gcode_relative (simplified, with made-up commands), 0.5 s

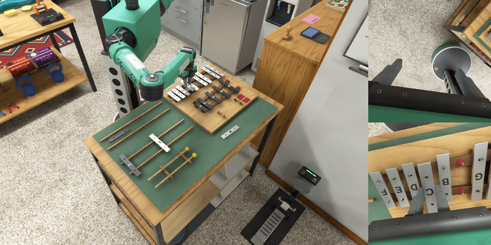R 428 -134 81, 1 0 -100, 46 89 0, 23. L 402 398 310, 0 0 -100, 0 -100 0, 110. Base. Camera 788 -1220 1054, -22 62 -76, 94 33 0

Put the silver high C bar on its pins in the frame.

T1 G91 G1 X-4.0 Y1.7 Z-7.8 A0.4 B0.2 C0.0 S12.9
